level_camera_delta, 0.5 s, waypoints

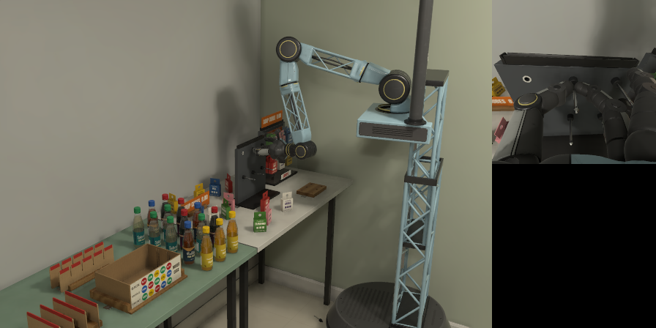R 59 838 2754, -78 18 60, 60 -2 80, 0, tips 0 -13 175, 30 94 176, 0 10 177, -30 94 176. Base. Camera 1901, 0 31 95, 100 0 0

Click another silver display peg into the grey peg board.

R490499505500500500500t500508497i500501500m500485494r500501500 B500500500
